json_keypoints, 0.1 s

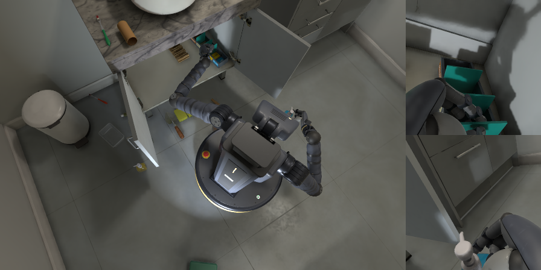R 424 -44 349, -3 82 -57, 100 3 0, 10, tips 15 28 124, 15 63 125, 6 45 63, -10 43 56, -22 42 51. L 524 649 302, 83 -8 -55, -11 -99 -1, 0, tips 17 -40 123, 25 -53 125, 4 -53 125, -10 -43 56, -22 -42 51. Base. Camera -375 -4 1621, 26 20 -94, 64 -76 1
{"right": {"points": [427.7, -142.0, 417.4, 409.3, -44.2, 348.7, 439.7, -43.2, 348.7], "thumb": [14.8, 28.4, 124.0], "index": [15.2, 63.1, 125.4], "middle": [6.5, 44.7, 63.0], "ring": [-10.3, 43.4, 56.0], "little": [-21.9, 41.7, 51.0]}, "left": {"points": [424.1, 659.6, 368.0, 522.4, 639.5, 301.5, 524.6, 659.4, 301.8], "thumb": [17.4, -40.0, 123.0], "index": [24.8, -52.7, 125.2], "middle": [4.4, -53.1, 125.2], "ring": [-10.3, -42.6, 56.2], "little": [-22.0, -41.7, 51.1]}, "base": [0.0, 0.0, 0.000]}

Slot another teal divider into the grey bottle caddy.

{"right": {"points": [428.1, -141.6, 417.7, 414.8, -43.7, 348.9, 434.8, -43.0, 348.9], "thumb": [16.5, 40.4, 121.1], "index": [17.1, 49.7, 121.5], "middle": [6.4, 44.8, 63.1], "ring": [-10.6, 42.8, 56.5], "little": [-21.4, 41.7, 51.0]}, "left": {"points": [425.0, 659.8, 367.8, 522.3, 639.5, 299.9, 524.5, 659.4, 299.9], "thumb": [17.5, -63.6, 111.6], "index": [20.2, -38.5, 118.4], "middle": [4.9, -41.0, 119.0], "ring": [-10.6, -42.1, 56.0], "little": [-21.5, -41.3, 51.4]}}
